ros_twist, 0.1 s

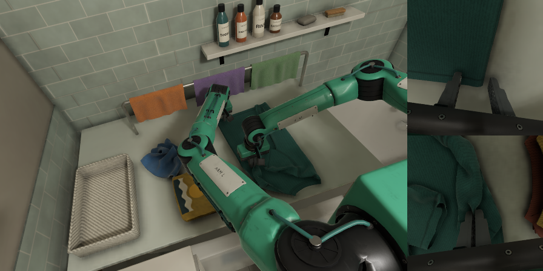R 523 137 24, 1 0 -100, -1 100 0, 3. L 818 177 19, 25 0 -97, 0 100 0, 42. Base. Camera 32 381 820, 66 -10 -74, -28 -95 -13

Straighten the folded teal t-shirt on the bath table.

right_twist: {linear: {x: 0.001, y: -0.011, z: 0.000}, angular: {x: 0.00, y: 0.00, z: 0.00}}
right_gripper: {position: 0.000}
left_twist: {linear: {x: 0.000, y: 0.000, z: 0.000}, angular: {x: 0.00, y: 0.00, z: 0.00}}
left_gripper: {position: 0.042}
cmd_vel: {linear: {x: 0.000, y: 0.000}, angular: {z: 0.00}}
